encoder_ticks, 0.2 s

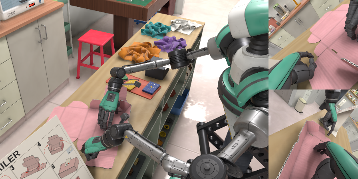R joints 58 22 -55 70 79 -65 -50, 558 -22 14, 2 3 -100, 17 98 3, 96, tips 15 -14 122, 21 106 124, 3 110 124, -13 107 122, -28 103 103. L joints 67 51 -77 93 48 -51 41, 583 203 18, -1 1 -100, -98 19 1, 0, tips 33 -78 95, 29 -110 121, 6 -40 64, -10 -37 59, -22 -38 54. Torso joints 250. Base. Camera 410 885 873, 5 -80 -59, -99 -10 5
2711,2294,1426,2840,2946,1304,1479,96,15,-14,122,21,106,124,3,110,124,-13,107,122,-28,103,103,2814,2626,1174,3107,2592,1464,2511,0,33,-78,95,29,-110,121,6,-40,64,-10,-37,59,-22,-38,54,250,0,0,2048

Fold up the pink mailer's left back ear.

2708,2279,1416,2805,2942,1306,1465,92,14,-4,125,21,106,124,3,107,126,-13,107,122,-28,104,102,2813,2620,1174,3098,2587,1467,2513,0,33,-78,95,29,-111,121,6,-40,64,-10,-37,58,-21,-37,55,249,0,0,2048
